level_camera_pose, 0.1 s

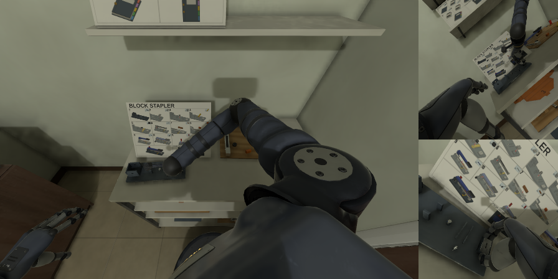R -149 633 357, 1 100 0, -6 0 100, 34, tips 15 22 124, 24 72 126, 7 71 124, -9 43 56, -22 42 51. L -414 512 61, 7 91 42, -15 42 -89, 96, tips 15 12 123, 21 -106 124, 4 -106 125, -13 -107 122, -28 -104 102. Base. Head -41 49. Camera 1468, 0 76 65, 100 0 0
R463658339501600500494500600034t500500500i500500500m500500500r500500500l500500500 L397628265507591542485542411096t500500500i500500500m500500500r500500500l500500500 B500500500 E500500

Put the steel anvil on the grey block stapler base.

R463658339501600500494500600041t500497500i500504500m500504501l501499501
